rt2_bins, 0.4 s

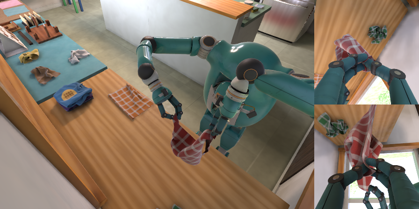R 475 -48 1131, 4 82 -57, -100 4 0, 0, tips 0 -3 141, 12 7 144, -12 6 144. L 478 124 1215, 36 -1 -93, 85 42 33, 0, tips 0 4 141, 12 -6 144, -12 -9 146. Base. Camera 868 252 1761, -46 -49 -74, -72 69 0

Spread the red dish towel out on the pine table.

0 128 110 157 81 130 130 255 128 128 128 128 128 128 128 128 128 128 136 97 140 138 99 255 128 128 128 128 128 128 128 128 128 128 128 128
